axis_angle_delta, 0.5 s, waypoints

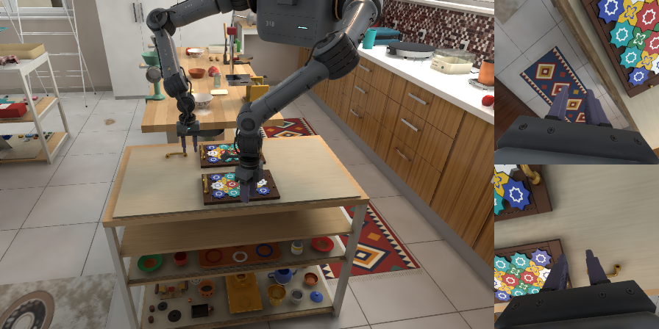R 323 -301 101, 0 0 -100, 72 -70 0, 36. L 466 107 116, 0 0 -100, -100 0 0, 32. Base. Camera 1217 621 785, -70 -49 -51, -58 81 2

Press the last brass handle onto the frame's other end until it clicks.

right position: -4.5 -7.9 -2.8; rotation: -0.25 -0.59 0.77 0.7
left position: 0.0 0.0 -0.1
base: 0.0 0.0 0.0
